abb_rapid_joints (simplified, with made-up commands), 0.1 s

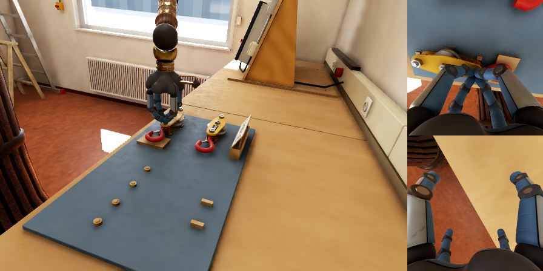R joints 1 98 85 119 81 90 139, 353 -670 1252, 1 -1 -100, 17 -99 1, 195, tips 0 -110 179, 109 0 179, 0 109 179, -109 0 179. L joints 47 102 -120 125 -98 59 33, 534 214 1032, 0 1 -100, 72 -69 0, 5, tips 0 12 174, 15 1 176, 0 -13 175, -12 1 174. Torso joints 484. Base. Camera 770 -603 1416, -9 88 -47, 99 15 8
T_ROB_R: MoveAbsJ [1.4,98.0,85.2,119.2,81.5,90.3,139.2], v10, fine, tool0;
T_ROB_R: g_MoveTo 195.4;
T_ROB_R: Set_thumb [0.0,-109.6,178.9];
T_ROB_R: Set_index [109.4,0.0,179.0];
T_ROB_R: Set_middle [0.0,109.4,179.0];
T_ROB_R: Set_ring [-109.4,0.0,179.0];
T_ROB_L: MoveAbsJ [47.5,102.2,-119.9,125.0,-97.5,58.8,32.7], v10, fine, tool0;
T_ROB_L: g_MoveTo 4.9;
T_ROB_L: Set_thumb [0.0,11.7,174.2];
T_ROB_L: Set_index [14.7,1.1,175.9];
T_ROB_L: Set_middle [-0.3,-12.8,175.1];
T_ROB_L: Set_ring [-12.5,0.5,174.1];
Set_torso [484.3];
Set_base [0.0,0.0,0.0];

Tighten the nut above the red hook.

T_ROB_R: MoveAbsJ [1.3,98.0,85.2,119.2,81.4,90.3,139.3], v10, fine, tool0;
T_ROB_L: MoveAbsJ [47.2,101.6,-120.5,124.6,-97.9,58.6,32.6], v30, fine, tool0;
T_ROB_L: g_MoveTo 0.0;
T_ROB_L: Set_thumb [0.0,-0.3,166.3];
T_ROB_L: Set_index [-10.3,0.2,158.9];
T_ROB_L: Set_middle [-0.3,9.3,159.2];
T_ROB_L: Set_ring [8.6,-0.4,160.2];
Set_base [-0.1,0.0,0.0];
